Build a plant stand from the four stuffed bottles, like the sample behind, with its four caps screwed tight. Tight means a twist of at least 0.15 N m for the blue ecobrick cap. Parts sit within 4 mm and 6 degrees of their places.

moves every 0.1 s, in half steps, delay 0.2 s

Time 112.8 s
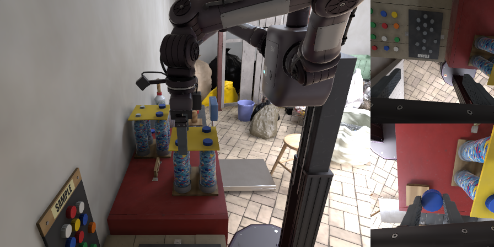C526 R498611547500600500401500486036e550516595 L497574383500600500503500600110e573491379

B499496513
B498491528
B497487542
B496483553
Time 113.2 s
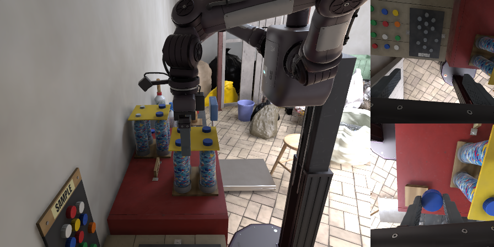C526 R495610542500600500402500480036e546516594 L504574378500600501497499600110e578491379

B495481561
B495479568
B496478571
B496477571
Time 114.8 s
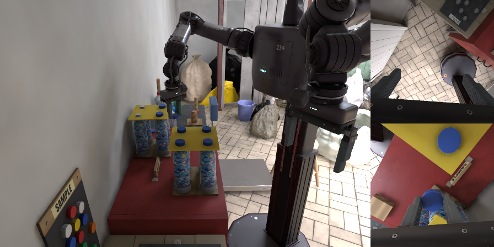C526 R484611503500600500422500438036e504516571 L566574361500600500452499588110e634491397

hold
hold
hold
R488496508500516500500
R471490517500536500500
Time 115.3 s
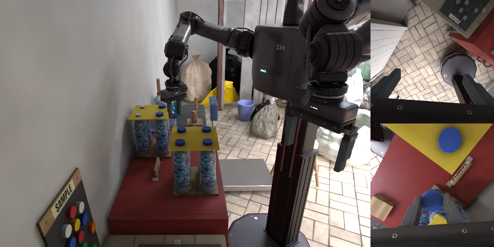C526 R484610504500600500422500438036e504516571 L567574362500600500452500588110e634491397

R456484524500564500500
R440482532500590500500
R424480539500602500500e497508500
R411480543500606500500e497502492
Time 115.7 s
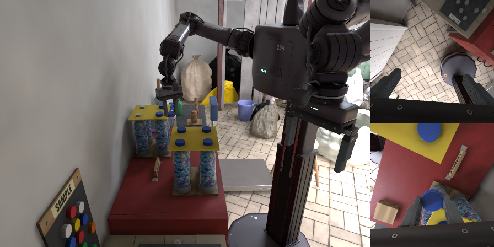C526 R475608508500600500402500479036e504518573 L567574362500600500452500588110e634491397

R408482543501606501500e494506483
R413486545501606501500e492500473
R422486540501606501500e492498468
R431486534500606503500e490506466
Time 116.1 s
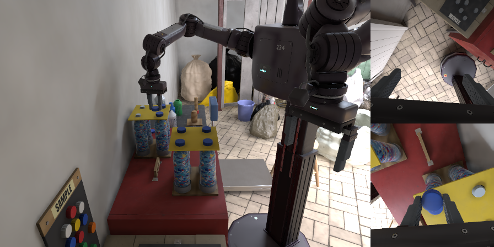C526 R455604517501600500418501557036e503519571 L566574362500600500452500588110e634491397

R443492529500604503500e489510465
R454496526500596500500e491506465
R467498518500572500500e493504466
R479502514500546500500e493510475
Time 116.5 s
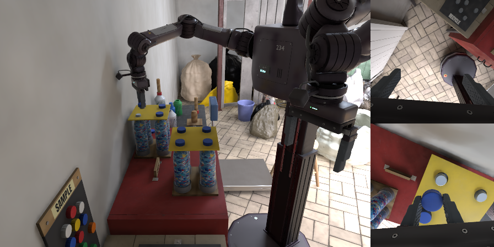C526 R441602524500600500482500598036e502520565 L566574362500600500452500588110e634490397

R490500507501522501500
hold
R504498501499500501500
hold
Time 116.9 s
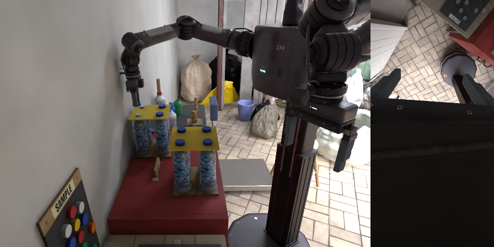C526 R437603525500600500503500600036e501520563 L566574362500600500452500588110e634491397

hold
hold
hold
R503500500
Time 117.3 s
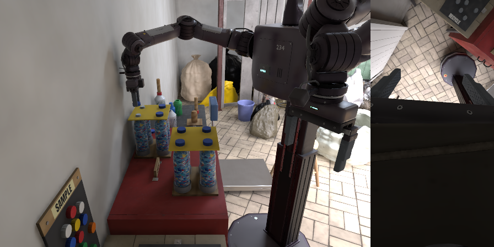C526 R438603525500600500503500600036e501521564 L567574362500600500452500588110e634491397

hold
hold
hold
R507512498
R508528497
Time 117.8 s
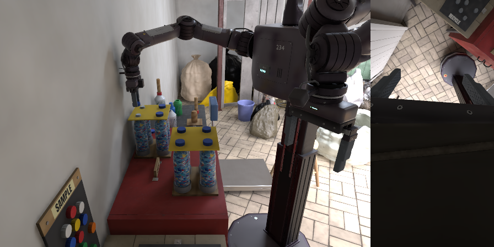C526 R438603525500600500503500600036e501521563 L566574362500600500452500588110e634491397

R507538498
R504540501
R503536503
R503528503
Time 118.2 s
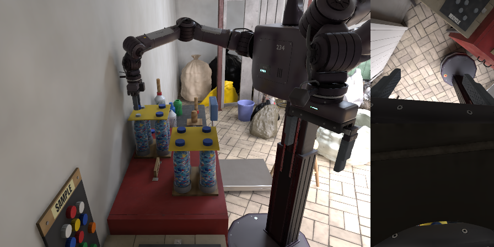C526 R438610524500600500503500600036e500524564 L567574362500600500452500588110e634491397

R504520501
R504514501500504500500
R503510503500518500500
R504510501500534500500
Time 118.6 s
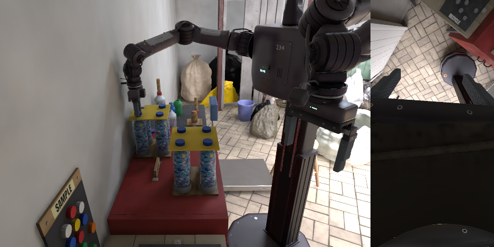C526 R438615524500600500504500600036e500527564 L566574362500600500452500588110e634491397

R503510503500556500500
R503512503500570500500
R503512503500562500500e497510492
R503512503500544500500e497510492
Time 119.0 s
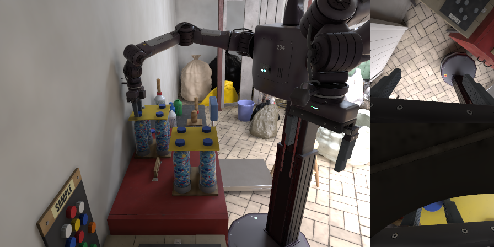C526 R438615524500600500535500594036e499529564 L567574362500600500452499588110e634491397

R503510503500522500500e497510492
hold
R503510503500502500500
hold
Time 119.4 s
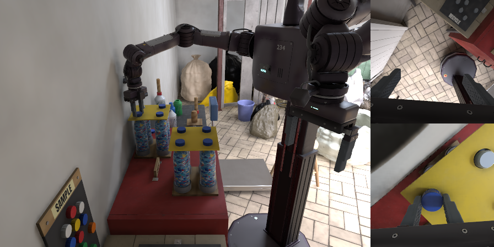C526 R438615524500600500559500581036e499529564 L567574362500600500452500588110e633491397

hold
R503504503
R503500503500500500511
R503498503
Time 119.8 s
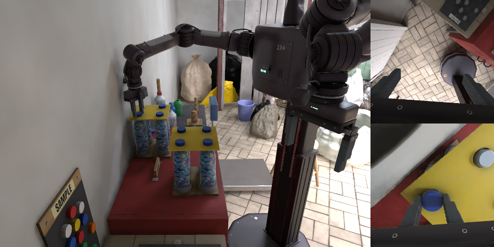C526 R438615524499600500559500580036e499529564 L567574362500600500452500588110e634491397

hold
hold
R503496503500494500500
R503498503500470500500
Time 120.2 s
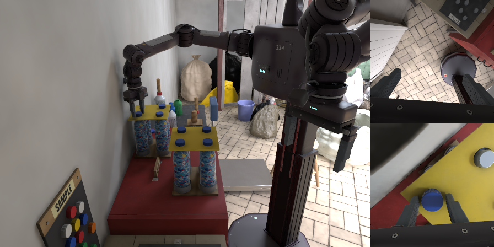C526 R438615524500600500559500581047e499529564 L566574362500600500452500588110e634491397

R503500503500440500500
R503500500500416500500
R504498501500402500500e498484479
R503498503500396500500
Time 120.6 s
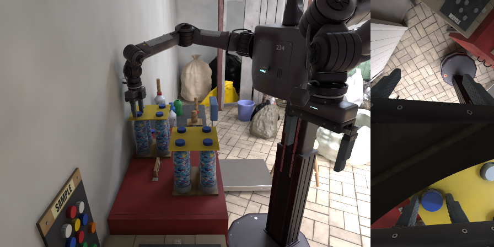C526 R438616524500600500522500597047e500528564 L567574362500600500452500588110e634491397

R503498503500398500500
R503500503500414500500
R503498503500436500475
R503498503500464500500
